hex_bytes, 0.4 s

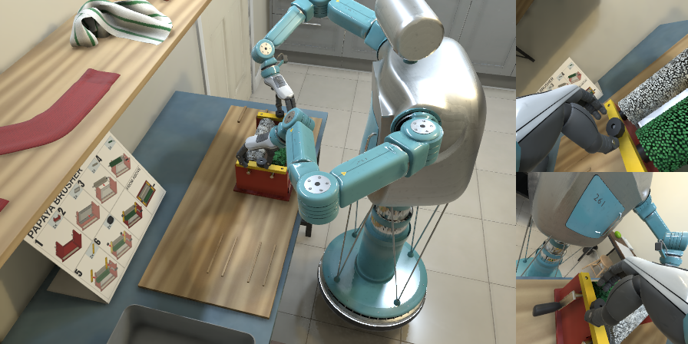R 72 925 1195, 5 99 -11, 49 -12 -87, 49, tips 14 12 125, 22 76 125, 4 76 125. L -30 926 952, -11 99 2, 98 11 -18, 47, tips 15 -14 124, 21 -76 126, 4 -76 125. Base. Camera 1086, -2 71 70, 100 2 0

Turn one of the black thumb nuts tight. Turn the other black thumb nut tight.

74C9A682F80080080091E7FE82880580080080080080080079D6C282180080080090980C7EE800800800800800800800800800800
